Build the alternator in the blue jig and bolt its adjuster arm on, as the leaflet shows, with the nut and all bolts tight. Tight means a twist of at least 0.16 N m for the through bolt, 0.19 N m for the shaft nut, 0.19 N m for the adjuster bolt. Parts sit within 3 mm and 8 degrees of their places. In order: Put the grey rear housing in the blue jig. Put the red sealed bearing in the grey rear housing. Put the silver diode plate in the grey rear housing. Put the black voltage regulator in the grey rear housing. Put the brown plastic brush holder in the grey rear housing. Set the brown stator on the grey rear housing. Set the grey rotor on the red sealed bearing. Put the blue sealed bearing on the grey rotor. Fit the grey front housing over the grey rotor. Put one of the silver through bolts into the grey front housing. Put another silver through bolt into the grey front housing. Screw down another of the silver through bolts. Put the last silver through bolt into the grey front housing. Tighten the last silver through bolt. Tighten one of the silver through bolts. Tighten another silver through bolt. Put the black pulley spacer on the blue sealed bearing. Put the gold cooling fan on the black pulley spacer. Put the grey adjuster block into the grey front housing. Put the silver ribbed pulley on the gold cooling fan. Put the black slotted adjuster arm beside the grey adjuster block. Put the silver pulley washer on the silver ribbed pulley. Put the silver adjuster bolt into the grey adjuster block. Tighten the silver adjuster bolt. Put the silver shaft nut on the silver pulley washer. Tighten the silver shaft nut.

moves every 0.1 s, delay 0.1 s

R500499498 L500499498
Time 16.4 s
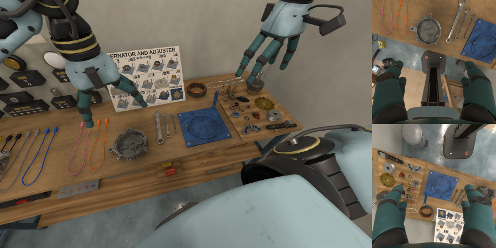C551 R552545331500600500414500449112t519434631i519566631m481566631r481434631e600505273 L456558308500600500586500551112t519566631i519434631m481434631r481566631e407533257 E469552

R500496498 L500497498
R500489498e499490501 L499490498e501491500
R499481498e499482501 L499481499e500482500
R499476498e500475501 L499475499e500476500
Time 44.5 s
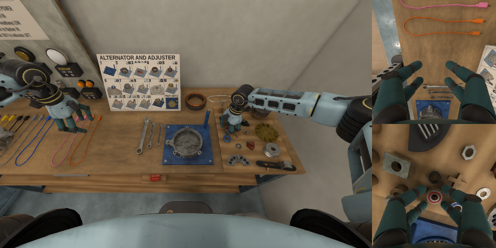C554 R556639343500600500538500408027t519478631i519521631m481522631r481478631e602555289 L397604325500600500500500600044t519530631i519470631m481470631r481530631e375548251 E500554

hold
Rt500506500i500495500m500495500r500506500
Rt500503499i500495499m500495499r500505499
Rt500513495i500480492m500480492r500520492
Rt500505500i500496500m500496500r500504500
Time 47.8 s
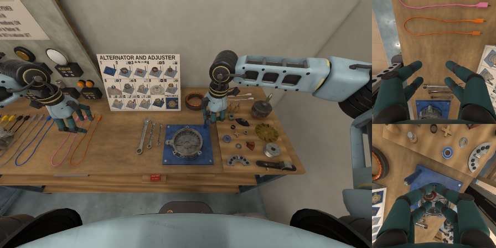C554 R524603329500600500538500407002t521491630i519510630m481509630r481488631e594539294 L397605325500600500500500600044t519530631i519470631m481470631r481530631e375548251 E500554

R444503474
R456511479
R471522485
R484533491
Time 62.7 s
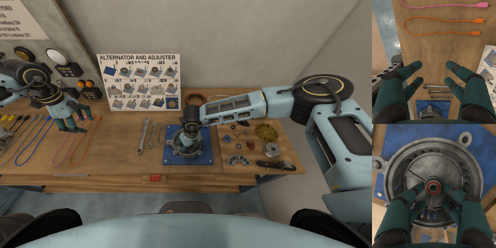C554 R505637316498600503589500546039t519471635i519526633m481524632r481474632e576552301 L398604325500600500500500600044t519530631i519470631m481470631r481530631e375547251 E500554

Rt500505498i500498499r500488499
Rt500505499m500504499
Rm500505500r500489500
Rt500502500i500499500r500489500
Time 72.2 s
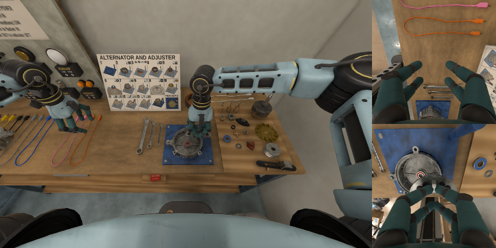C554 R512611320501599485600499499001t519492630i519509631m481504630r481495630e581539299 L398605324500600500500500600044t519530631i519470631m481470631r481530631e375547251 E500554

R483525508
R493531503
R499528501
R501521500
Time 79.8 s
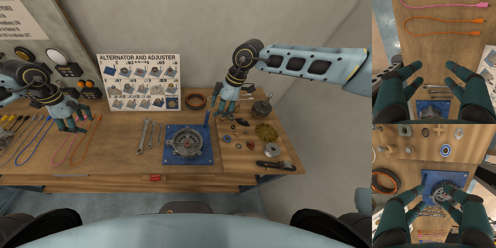C553 R536598338483599499498499400033t519475631i519525631m481524631r481475631e602533287 L397604325500600500500500600044t519530631i519470631m481470631r481530631e375547251 E500554

R545499517501560501500
R544499518501561500500
R544499517501561500500
R544499518501561500500
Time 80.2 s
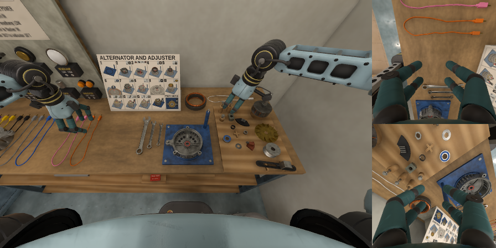C553 R551598345485598511435499424033t519475631i519525631m481524631r481475631e608532280 L397605325500600500500500600044t519530631i519470631m481470631r481530631e375547251 E500554

R543499518501561500500
R544500518502561500500e499494498
R543500517502561499500
R541501517502558499500
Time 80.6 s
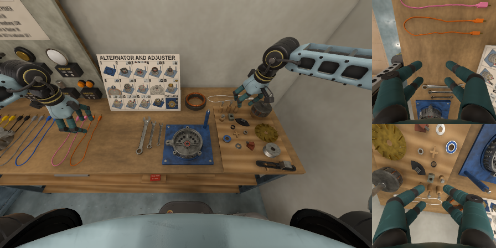C553 R567598352497598519400499493033t519475631i519525631m481524631r481475631e610530278 L397604325500600500500500600044t519530631i519470631m481470631r481530631e375547251 E500554

R537502516501553499500
R529510512501541499500
R521520508501529499500e496512510
R512532504501517499500e498517509
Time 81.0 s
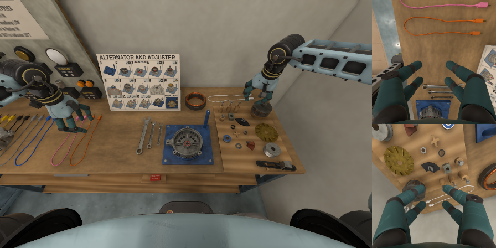C553 R578599357508598518410499544033t519475631i519525631m481524631r481475631e608530279 L397604325500600500500500600044t519530631i519470631m481470631r481530631e375547251 E500554

R506540501
R502545499
R501547499
R500546499e497524508
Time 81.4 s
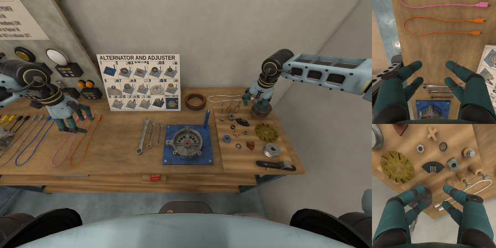C553 R581611358512598517418500557033t519475631i519525631m481524631r481475631e607536282 L397605325500600500500500600044t519530631i519470631m481470631r481530631e375547251 E500554

R500542499e497523507
R500533498e497519506
R500523498
R500512498
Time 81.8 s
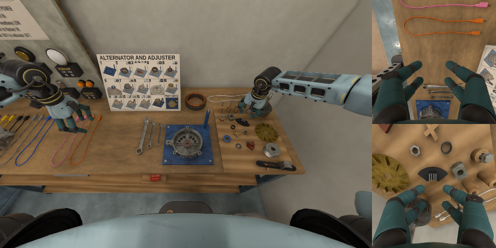C554 R581626358512598517418500557033t519475631i519525631m481524631r481475631e606542285 L397605324500600500500500600044t519530631i519470631m481470631r481530631e375547251 E500554

R500505499
hold
hold
hold
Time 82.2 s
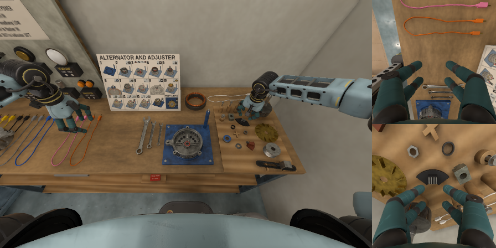C553 R581629358512598518417500556033t519475631i519525631m481524631r481475631e606544285 L397604324500600500500500600044t519530631i519470631m481470631r481530631e375547251 E500554

R501503498
R501506497
R502510497499501500500
R502512497
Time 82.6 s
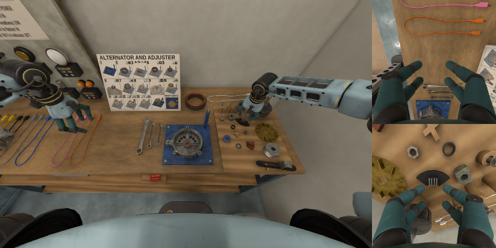C553 R581630358512598518417500556033t519475631i519525631m481524631r481475631e606544285 L397604325500600500500500600044t519530631i519470631m481470631r481530631e375547251 E500554

R501514498
R501515498
R500513498
R501509498
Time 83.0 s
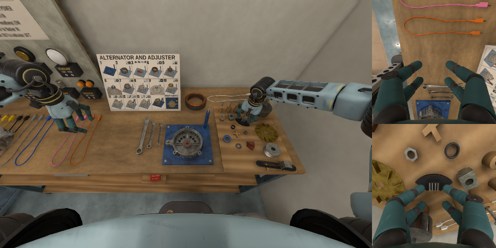C554 R582635357512598516418501557033t519475631i519525631m481524631r481475631e605546286 L397604325500600500500500600044t519530631i519470631m481470631r481530631e375547251 E500554

hold
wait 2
R500500499
hold
hold
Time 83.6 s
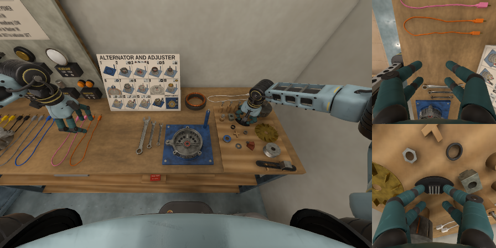C553 R582637357512598517418500557033t519475631i519525631m481524631r481475631e605547286 L397604325500600500500500600044t519530631i519470631m481470631r481530631e375547251 E500554

hold
Rt500507500i500494500m500494500r500505500
Rt500504499i500495499m500496499r500504499
Rt500514495i500479493m500480493r500520494
Rt500505500i500495500m500496500r500504500
Rt500500501i500501501m500498501r500502501
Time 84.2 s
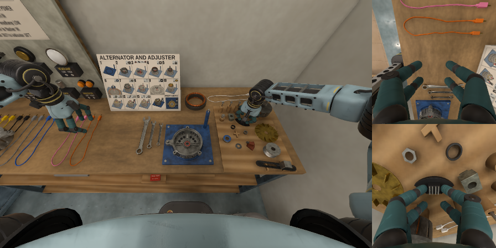C553 R582637357512598517418500557020t519481630i519518630m481518630r481481630e605547286 L397604325500600500500500600044t519530631i519470631m481470631r481530631e375547251 E500554

Rt500497501i500504501m500502503r500499503
Rt500503499i500495499m500498500r500502500
Rt500517493i500476489m500479490r500521490
Rt500528486i500461476m500464477r500535477
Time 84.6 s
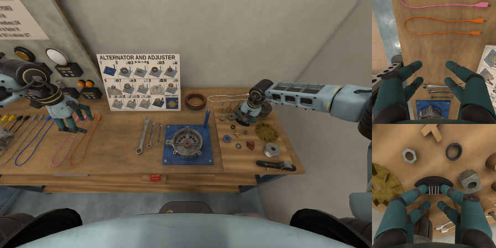C553 R582637357512598517418500557019t519482631i519518631m481514630r481486630e605547286 L397604325500600500500500600044t519530631i519470631m481470631r481530631e375547251 E500554

Rt500530483i500457469m500463472r500537472
Rt500527485i500459472m500472479r500528479
Rt500526486i500460473m500473480r500527480
Rt500525487i500461475m500474482r500526482
Ri500462476
Rt500524488i500463476m500475483r500525483
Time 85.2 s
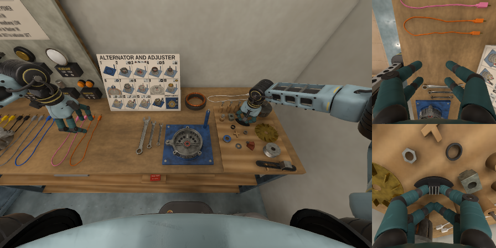C554 R582637357512598517418500557015t519485629i519516630m481505626r481495626e605547286 L397604325500600500500500600044t519530631i519470631m481470631r481530631e375547251 E500554

R501496499
R501489499i500463478m500476484r500524484
R500476499t499523489i500464478
R500461499m500477484
R500446499
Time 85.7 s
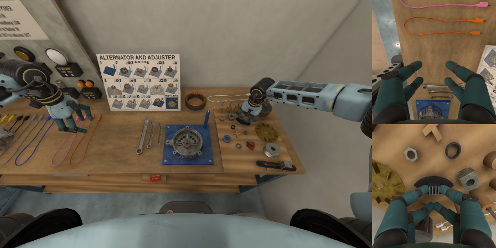C554 R582634357512598517418500557015t519485629i519516630m481505627r481495626e606546286 L397604324500600500500500600044t519530631i519470631m481470631r481530631e375547251 E500554

R501435499
R500433499500499500500
R499437498500498500500m500477485r500523485e503477492
R498449498499495500500
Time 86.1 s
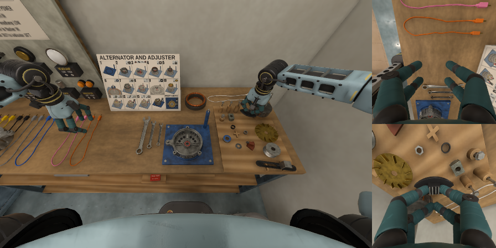C553 R582615357512598517418500557015t518485629i519516630m481505627r481495626e609539282 L397604324500600500500500600044t519530631i519470631m481470631r481530631e375547251 E500554

R496464496499490500500
R494479495499484500500
R492490494500479500500
R490496493500476500500
